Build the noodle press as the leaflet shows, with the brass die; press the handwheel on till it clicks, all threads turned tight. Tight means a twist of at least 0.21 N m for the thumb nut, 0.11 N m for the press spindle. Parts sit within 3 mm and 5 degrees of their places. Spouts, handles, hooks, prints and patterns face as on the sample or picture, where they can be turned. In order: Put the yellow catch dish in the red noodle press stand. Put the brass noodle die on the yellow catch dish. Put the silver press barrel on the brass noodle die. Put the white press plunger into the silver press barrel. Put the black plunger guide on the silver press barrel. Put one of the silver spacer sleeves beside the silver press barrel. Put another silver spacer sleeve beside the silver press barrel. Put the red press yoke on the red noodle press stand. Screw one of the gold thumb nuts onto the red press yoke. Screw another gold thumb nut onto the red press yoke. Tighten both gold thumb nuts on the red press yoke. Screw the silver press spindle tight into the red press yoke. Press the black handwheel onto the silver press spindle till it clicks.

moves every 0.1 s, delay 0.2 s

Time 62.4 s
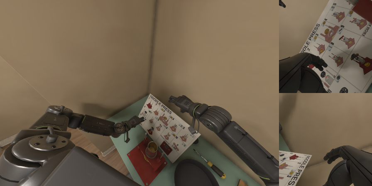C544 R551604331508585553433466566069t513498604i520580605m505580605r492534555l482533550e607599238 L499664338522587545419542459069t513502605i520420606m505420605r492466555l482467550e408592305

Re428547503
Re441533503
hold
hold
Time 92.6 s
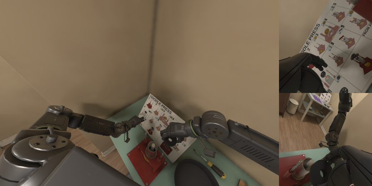C544 R534617291500600500403500526051t513508604i520571605m505571605r491535547l482535542e617579241 L499664338522587545419542459069t513502605i520420606m505420605r492466555l482467550e408592305

R471534500500491501500
R486528499
R496518498
hold
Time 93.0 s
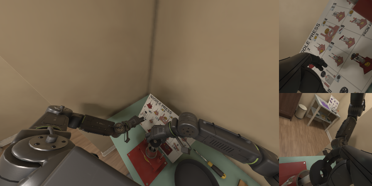C544 R519627292500600499401500513051t513508604i520571605m505571605r491535547l482535542e607587253 L499664338522587545419542459069t513502605i520420606m505420605r492466555l482467550e408592305

hold
hold
R500500499
hold
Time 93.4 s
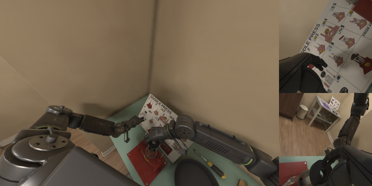C544 R519630293499600500401499512051t513508604i520571605m505571605r491535547l482535542e605589253 L499664338522587545419542459069t513502605i520420606m505420605r492466555l482467550e408592306

hold
hold
R501499498
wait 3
R501504498501500499500
R501508498
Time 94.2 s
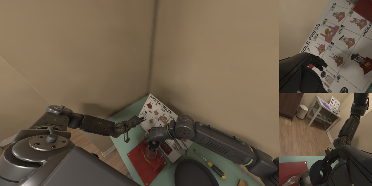C544 R519630292499600500401499512051t513508604i520571605m505571605r491535547l482535542e605589253 L499664338522587545419542459069t513502605i520420606m505420605r492466555l482467550e408592305

R501512497
R501514497501500500500
R501514498
R501513498
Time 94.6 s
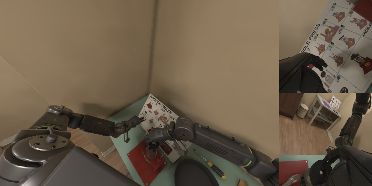C544 R519633292500600500401500512051t513508604i520571605m505571605r491535547l482535542e605590252 L499664338522587545419542459069t513502605i520420606m505420605r492466555l482467550e408592305

R501510499
R500508499
hold
hold
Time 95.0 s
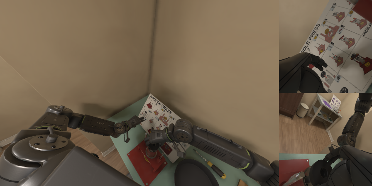C544 R519637292500600501401500512051t513508604i520571605m505571605r491535547l482535542e605592251 L499664338522587545419542459069t513502605i520420606m505420605r492466555l482467550e408592305

hold
hold
R500503499
R500507499
R501513499
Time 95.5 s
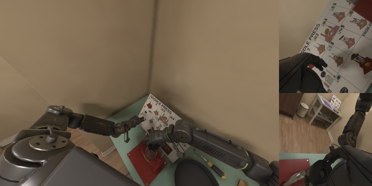C544 R519638292500600501401500512051t513508604i520571605m505571605r491535547l482535542e604593251 L499664338522587545419542459069t513502605i520420606m505420605r492466555l482467550e408592305

R501516499
R501516498
R500512498
R500507498
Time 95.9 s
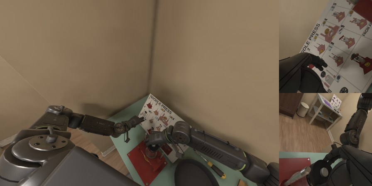C544 R519643292500600501401500512051t513508604i520571605m505571605r491535547l482535542e604594250 L499664338522587545419542459069t513502605i520420606m505420605r492466555l482467550e408592305

hold
R500501499
hold
hold
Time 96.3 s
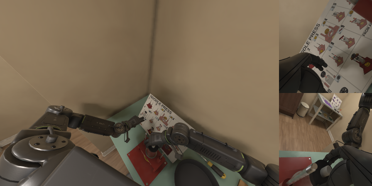C544 R519645292500600501401500512051t513508604i520571605m505571605r491535547l482535542e603595249 L499664338522587545419542459069t513502605i520420606m505420605r492466555l482467550e408592305

Rt500515499i499492500m500492499r500501500
Rt500505500i500497500m500497500r500501500
Rt500499500i500501500m500501500r500499500
Rt500499500m500501500r500499500
Rt500499500i500502500m500502500
Rt500498500i500503500m500502500
Rt500495500i500506500m500505500r500500501l500499501
Rt500493500i500506500m500506500r500499503l501498502
Rt500495500r500499506l500499503
Rl501499505
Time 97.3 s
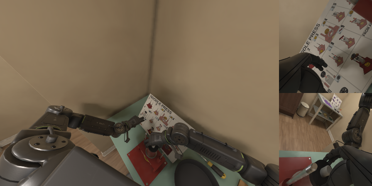C544 R519645292500600501401500512060t513503605i520576605m505575605r491535547l481535543e603596249 L499664338522587545419542459069t513502605i520420606m505420605r492466555l482467550e408592305

hold
Rr500500502l500500503
R501499499r500500502
R501494499l500500501
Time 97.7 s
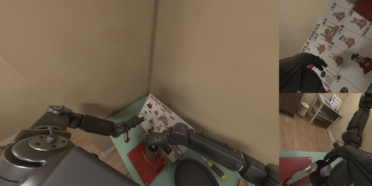C544 R519645292500600501401500512069t513498605i520580605m506580605r491534553l482533548e603596249 L499664338522587545419542459069t513502605i520420606m505420605r492466555l482467550e408592305

R500486498r500500502
R500475498r500500501
R501467498501501500500l500500501e506484507
R504467498504504501500
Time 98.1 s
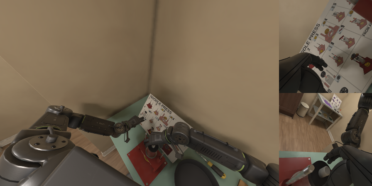C544 R519643292500600501401500512069t513498605i520580605m506580605r491534555l482533549e604595249 L499664338522587545419542459069t513502605i520420606m505420605r492466555l482467550e408592305

R509472498509508502500
R517479497513511503500l501499500
R526484496515514504500
R535487496516515505500
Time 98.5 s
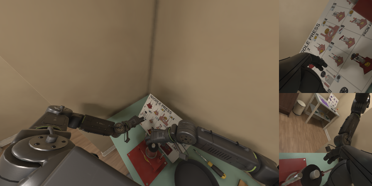C544 R521633292499600507402498517069t513498605i520580605m506580605r491534555l482533550e607591249 L499664338522587545419542459069t513502605i520420606m505420605r492466555l482467550e408592305

R540490495517515505500
R545493495517516506500
R548496495517516507500
R551499494516516508500
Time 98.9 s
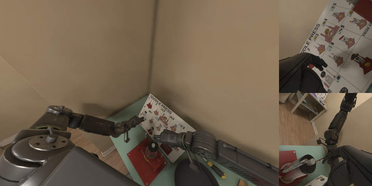C544 R532629292497597525406488532069t513498605i520580605m506580605r491534555l482532550e615589235 L499664338522587545419542459069t513502605i520420606m505420605r492466555l482467550e408592306

R552502493516516508500
R554505492515516509500
R555507491515516510500
R556509490513516511500
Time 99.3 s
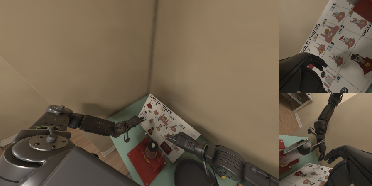C544 R548628291494590543415473546069t513498605i520580605m505580605r491534555l482532550e621583213 L499664338522587545419542459069t513502605i520420606m505420605r492466555l482467550e408592306

R556512489512516511500
R557514487511516512500
R559517485509516513500
R562520483507517514500
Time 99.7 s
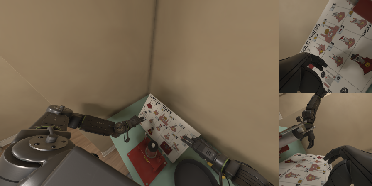C544 R566631289492582557429455555069t513498605i520580605m505580605r491534555l482532550e621576195 L499664338522587545419542459069t513502605i520420606m505420605r492466555l482467550e408592306

R563521482506518514500
R564523480503519515500
R563524479501520515500
R562524478498520515500
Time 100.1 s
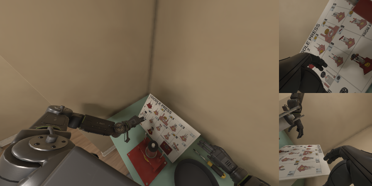C544 R585637284491576565448441562069t513498605i520580605m505580605r491534555l482532550e618575185 L499664338522587545419542459069t513502605i520420606m505420605r492466555l482467550e408592306

R560525476495520514500
R558524475492519513500
R555524474490519513500
R552522474488518512500
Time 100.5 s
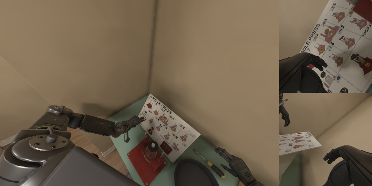C544 R605645277491576564472436572069t513498605i520580605m505580605r491534555l482532550e617573182 L499664338522587545419542459069t513502605i520420606m505420605r492466555l482467550e408592306

R550521474487518511500
R547519475485518509500
R544518475484518508500
R541517475483518507500
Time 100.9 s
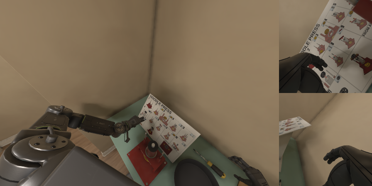C544 R622652268492583556495444583069t513498605i520580605m505580605r491534555l482532550e618571182 L499664338522587545419542459069t513502605i520420606m505420605r492466555l482467550e408592306

R538516476483518506500
R536515477483517505500
R534513477482517504500
R532512479482517502500
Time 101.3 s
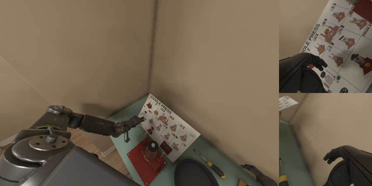C544 R636658260494591541516460590069t513498605i520580605m505580605r491534555l482532550e619567183 L499664338522587545419542459069t513502605i520420606m505420605r492466555l482467550e408592306

R529511480482516501500
R526511482482516500500
R521512486482516500500e496512492
R514514491483514500500e480540477
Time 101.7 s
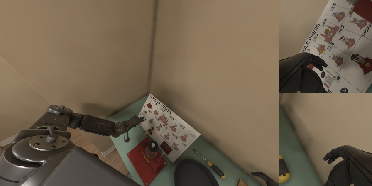C544 R646662253498597523534479592069t513498605i520580605m505580605r491534555l482532550e619565184 L499664338522587545419542459069t513502605i520420606m505420605r492466555l482467550e408592306

R509514491485513501500e469556469
R509514489489511499500e471552476
R508514489493507498500e480537489
R504512495
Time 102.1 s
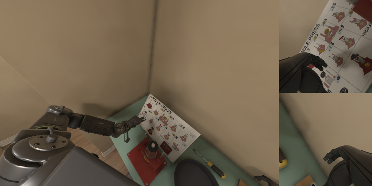C544 R651667250499600505548496588069t513498605i520580605m505580605r491534555l482532550e615574179 L498664338522587545419542459069t513502605i520420606m505420605r492466555l482467550e408592306

R501507499
hold
hold
hold
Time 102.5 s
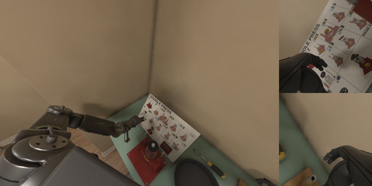C544 R653671248500600501552499586069t513498605i520580605m505580605r491534555l482532550e610583176 L499664338522587545419542459069t513502605i520420606m505420605r492466555l482467550e408592306

hold
hold
hold
R498499500
hold
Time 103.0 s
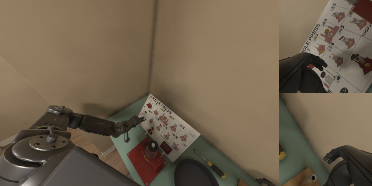C544 R653671248500600501552499586069t513498605i520580605m505580605r491534555l482532550e610583176 L499664338522587545419542459069t513502605i520420606m505420605r492466555l482467550e408592306

hold
hold
R498505499t500501500i500498500m500499500
R497512498499500500500t500507500i500493500m500493500
R497519498t500512500i500488500m500488500
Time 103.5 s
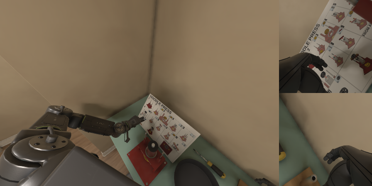C544 R652671248500600501552499586069t513498605i520580605m505580605r491534555l482532550e610584176 L499664338522587545419542459069t513502605i520420606m505420605r492466555l482467550e408592306

R498523498t500511500i500488500m500488500
R499523499t500511500i500488500m500488500
R499520499t500510500i500495500m500495500
R499513500t500503500i500495500m500494500
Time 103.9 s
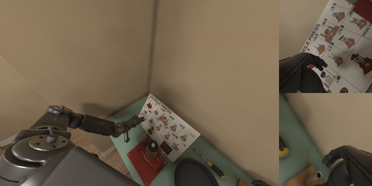C544 R652677248500600500552500586045t513510605i520567605m505567606r491534555l482532550e609587177 L499664338522587545419542459069t513502605i520420606m505420605r492466555l482467550e408592306

Rt500503500
R499502499i500498500m500498500
Rt500509498i499495499m500496498r500500499l500501499
Rt500501500i500499500m500499500r501500500l500501500
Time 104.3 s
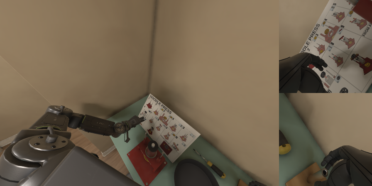C544 R652682248500600500551500586032t513516605i520560605m505560606r491534555l482532550e608591180 L499664338522587545419542459069t513502605i520420606m505420605r492466555l482467550e408592306

Rt499500500i500501500r500500501l500500501
Rt500502501i500496501m500496501r500500501
Rt500504500i500495500m500495500
Rt500505500i500494500m500494500
Rt500505500i500493500m500494500
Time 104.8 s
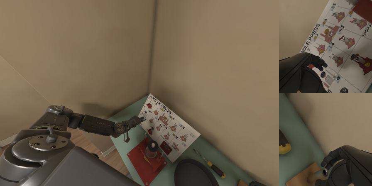C544 R652682247500600500552500586026t513519605i520559606m505558606r492534556l482533550e608591180 L499664338522587545419542459069t513502605i520420606m505420605r492466555l482467550e408592306

Rt500504500m500494500
Rt500505500i500494500m500494500
Rt500503499i500497499m500498499
Rt501510497i499495498m500496498r500500498l500500498
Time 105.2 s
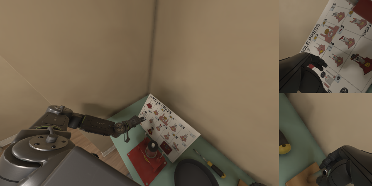C544 R652682247500600500552500586014t513524605i520551606m505551606r492534556l482533550e608591180 L499664338522587545419542459069t513502605i520420606m505420605r492466555l482467550e408592306

Rt501516494i498493497m499494496
Rt501517494i498492497m499493496r500500497l501500498
Rt501517494i498491496m499492496l501500498
Rt501516495r500500498
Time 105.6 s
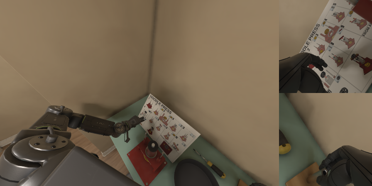C544 R652682247500600500552500586011t513526604i520549606m505550605r492534554l482533549e608591180 L499664338522587545419542459069t513502605i520420606m505420605r492466555l482467550e408592306

Rr500500498l500500498
Ri499491497r500500498l500500498
hold
Rr500500498l500501498
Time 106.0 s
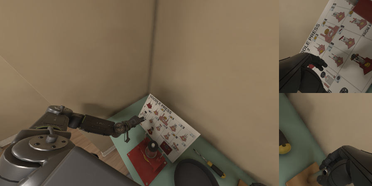C544 R652682247500600500552500586010t513527604i520549605m504549605r492534552l483533547e608591180 L499664338522587545419542459069t513502605i520420606m505420605r492466555l482467550e408592306

R499498499
R499492499r500500498l500501498
R499485499
R499476499
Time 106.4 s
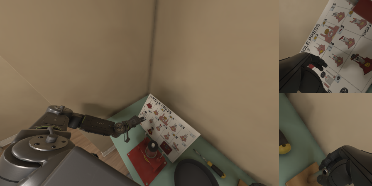C544 R652682247500600500552500586009t513527604i521549605m504549605r492534550l482534545e608591180 L499664338522587545419542459069t513502605i520420606m505420605r492466555l482467550e408592306

R498469500500499500500r500501499l500501499
R492463503500493500500
R484461507500487500500
R470461514500481500500
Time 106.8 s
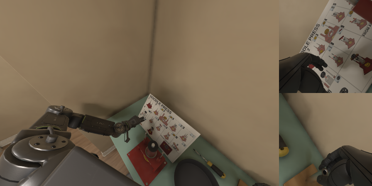C544 R652676247500600500551500586009t513527604i521548605m504549605r492534548l482534543e609587177 L498664338522587545419542459069t513502605i520420606m505420605r492466555l482467550e408592306

R458462520500477501500t500516495i497491497r499501499
R447464526500475501500e509469501
R440466529500475501500e499491494
R438467530500475501500e493508491
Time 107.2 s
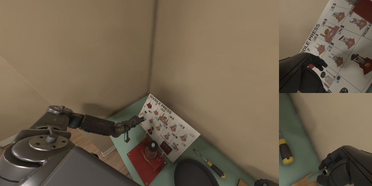C544 R645663251501600500536500593009t513527604i521549605m504549605r492535547l482535543e614571177 L498664338522587545419542459069t513502605i520420606m505420605r492466555l482467550e408592306

R438468530500476500500
R438470531501476500500
R437472532501476501500
R437473532500476501500e515491526
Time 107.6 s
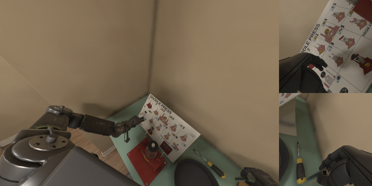C544 R626653260500600499509501600009t512527604i520549606m504549605r491535547l482535543e614570175 L499664338522587545419542459069t513502605i520420606m505420605r492466555l482467550e408592306

R438474531500476501500e507513521
R438475531500476500500e498537518
R436475532501475501500
R435474533501475501500
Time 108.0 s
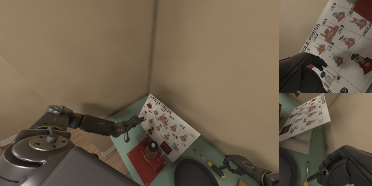C544 R607644271500600499483501599009t512527604i520549606m504549605r491535547l482535543e618569181 L499664338522587545419542459069t513502605i520420606m505420605r492466555l482467550e408592306

R435474534501475501500
R435474534501475500500
R436474533500475500500
R436474532500476500500e489536565
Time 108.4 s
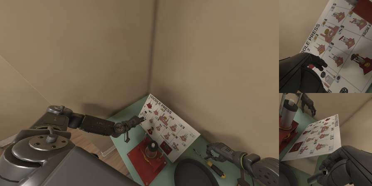C544 R587637281500600500458500591009t512527604i520549606m504549605r491535547l482535543e615586190 L499664338522587545419542459069t513502605i520420606m505420605r492466555l482467550e408592306

R436473530500476500500e494519570
R436472528501477500500e498504573
R436471526501478501500e499492575
R437471524500480501500e498483575
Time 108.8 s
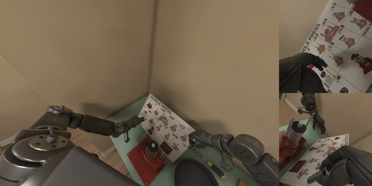C544 R566629292500600499435501576009t512527604i520549606m504549605r491535547l482535543e612599209 L499664338522587545419542459069t513502605i520420606m505420605r492466555l482467550e408592306

R437470522500481501500e494476576
R437468520500483500500e491469574
R436467517500485500500e486462573
R436465513500487501500e482458568
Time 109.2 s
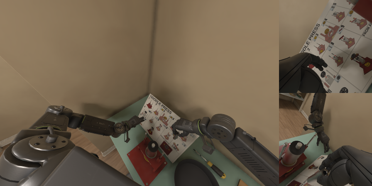C544 R546620301500600500419500558009t512527604i520549606m504549605r491535547l482535543e611595234 L499664338522587545419542459069t513502605i520420606m505420605r492466555l482467550e408592306

R436465509500489501500e476462562
R438470504500491501500e472464555
R443478500500493501500e471473545
R460492498500495501500
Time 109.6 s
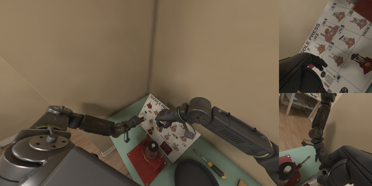C544 R525609306501600500410501544009t512527604i520549606m504549605r491535547l482535543e606583256 L499664338522587545419542459069t513502605i520420606m505420605r492466555l482467550e408592305

R477504497
R492508498
R498505498
R500501498501500501500
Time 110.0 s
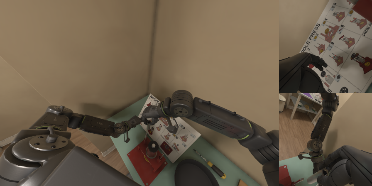C544 R511605306501600499408501538009t512527604i520549606m504549605r491535547l482535543e598576268 L499664337522587545419542459069t513502605i520420606m505420605r492466555l482467550e409592305

R500500498
hold
hold
R500504497499500501500
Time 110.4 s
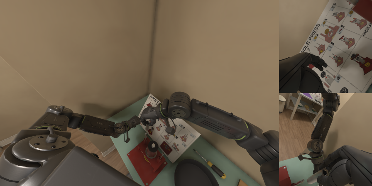C544 R510607306500600500407500538009t512527604i520549606m504549605r491535547l482535543e597577268 L499664338522587545419542459069t513502605i520420606m505420605r492466555l482467550e408592305

R500509495498499502500
R500514493498499502500
R500516494498499502500
R500516495
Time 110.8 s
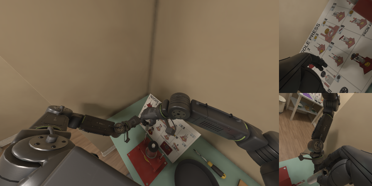C544 R510608306499600499407500538009t512527604i520549606m504549605r491535547l482535543e598578267 L499664338522587545419542459069t513502605i520420606m505420605r492466555l482467550e408592305

R500515497t501517494m501493497r500501500
R500512498
R500509498
R500506498
